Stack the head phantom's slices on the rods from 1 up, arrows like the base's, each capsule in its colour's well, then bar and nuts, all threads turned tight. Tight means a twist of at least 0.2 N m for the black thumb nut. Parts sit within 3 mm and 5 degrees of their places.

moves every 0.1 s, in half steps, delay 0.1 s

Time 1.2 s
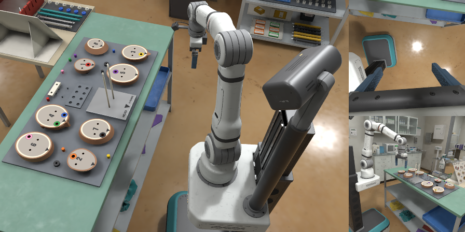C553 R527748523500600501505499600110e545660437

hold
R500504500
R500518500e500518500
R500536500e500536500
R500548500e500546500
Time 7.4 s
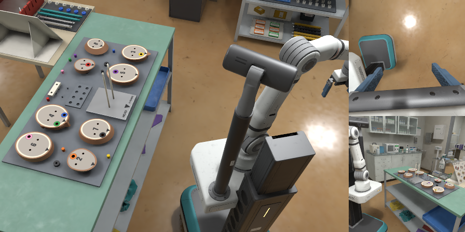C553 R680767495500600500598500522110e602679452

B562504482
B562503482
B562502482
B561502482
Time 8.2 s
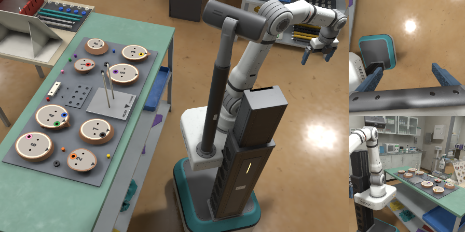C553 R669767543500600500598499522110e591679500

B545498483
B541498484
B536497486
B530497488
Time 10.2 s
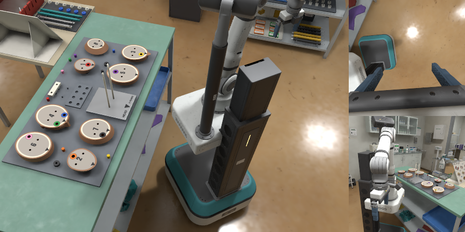C553 R642767593500600500589500546110e577679534

R499500503500498500500 B499494615
B499494619
R500500500 B499495620
B500495621
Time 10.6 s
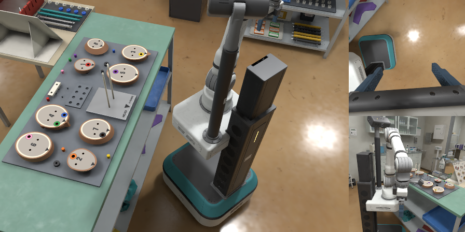C553 R621767608500600500576500565110e571679536

B499493620
B501495616
B503496612
B500491601
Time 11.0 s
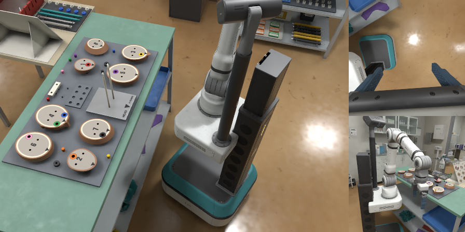C553 R592767617500600500557499582110e563679534

B502493590
B504495579
R495498498 B502491570
B502493562
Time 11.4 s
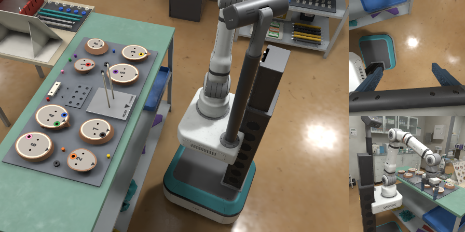C553 R569767619501600501538499593110e558679533

B503494554
B502492546
R508502504 B503492536
R500500500500502500500 B503492525
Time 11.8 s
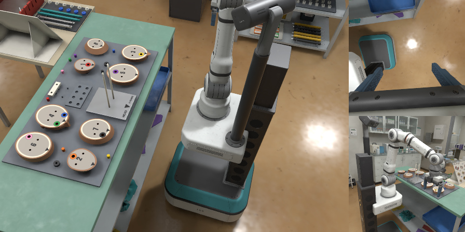C553 R558767619500600500528500596110e555679531

hold
R504500500
hold
hold
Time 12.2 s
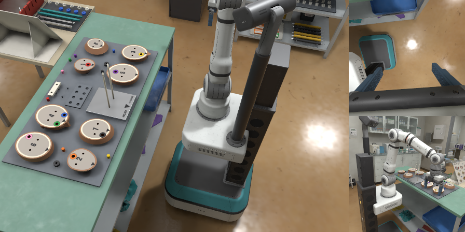C553 R555767619500600500526500597110e554679531

hold
hold
hold
R486502497 B500500500
R469506492501498502500
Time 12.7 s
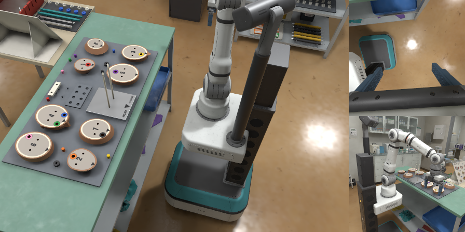C553 R554767619500600500526500597110e554679531

R442512483501498504500
R418518475500498506500
R402522472501496508500
R395522471501496508500
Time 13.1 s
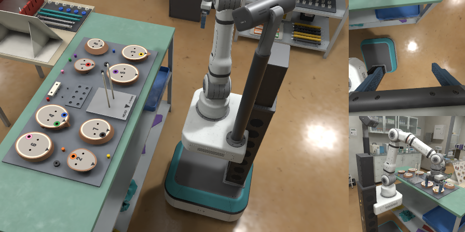C553 R543770616498600501525500597110e552679529

R393522469503496508500
R390522468503496508500
R392522468502496510500
R393522469502496510500
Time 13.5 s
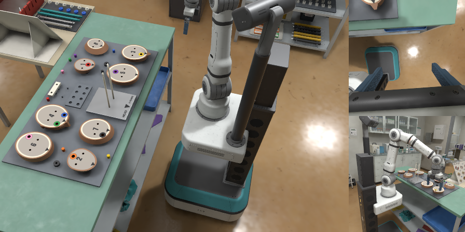C553 R520775609493600503522499598110e548678527

R393524469501496508500
R391524470501496508500
R391522470502494510500
R393522469502494510500
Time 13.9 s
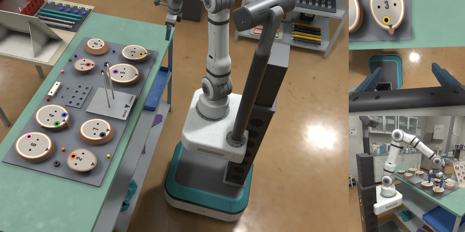C553 R497780603487599503519499598110e543679528

R393522471501496508500
R391522472501496508500
R391524470500496511500
R391522470500496511500
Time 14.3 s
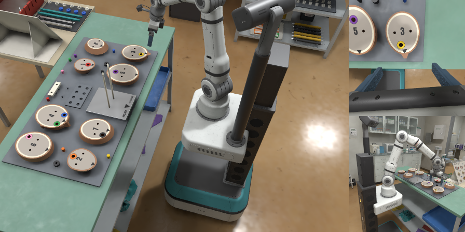C553 R474785597481598504515499599110e535681532

R391522470501496508500
R391522470501496508500
R393524469502496510500
R393524471502496510500
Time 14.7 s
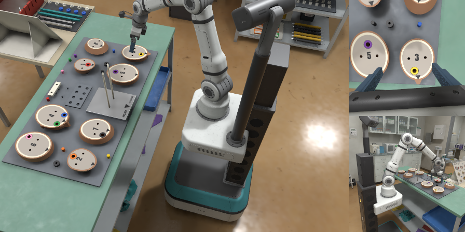C553 R450789590475597503513500599110e524685535

R391522470501496508500
R391522470501496508500
R391524470500496511500
R393522469500496511500
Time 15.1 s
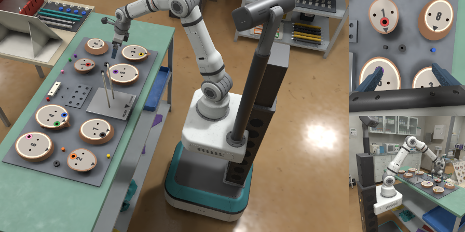C553 R427794584470595503510500600110e511691537

R391522472501496508500
R393522471501494508500
R398522472501496508500
R407518475501496508500
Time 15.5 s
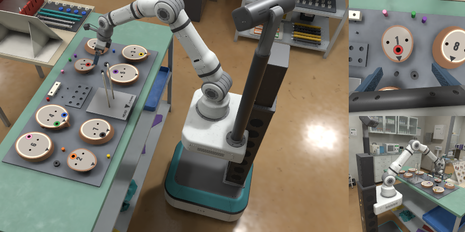C553 R404799577464593502506500600110e497699538

R431514481500498506500
R458508490500498504500
R482502496
R495500498
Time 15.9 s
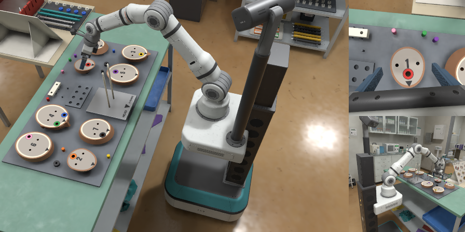C553 R389802573460592502504500600110e488707538

hold
hold
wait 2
R501500502
R503500503
